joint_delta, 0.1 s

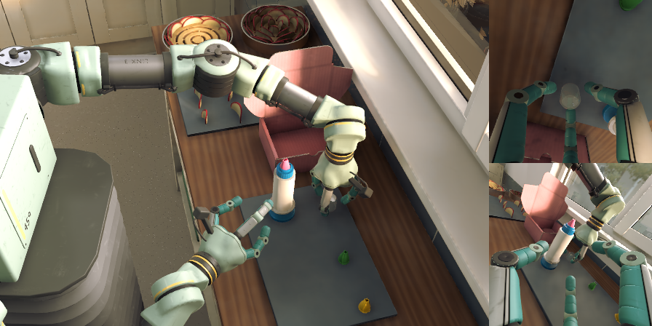R joints 20 16 -41 118 -157 39 -105, 485 90 909, 57 82 -6, 82 -57 0, 76, tips 0 -46 147, 40 23 147, -39 23 147. L joints 86 18 -106 43 -106 89 -115, 655 219 794, -1 0 -100, -39 -92 1, 51, tips 0 33 147, 29 -17 147, -29 -16 147. Torso joints 312. Base. Camera 474 -612 1839, -1 67 -74, 100 2 1

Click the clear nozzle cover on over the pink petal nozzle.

R500500500500500500500501t500500500i500500500m500500500 L500501500501499500501499t500498500i498502500m503501500 B500500500
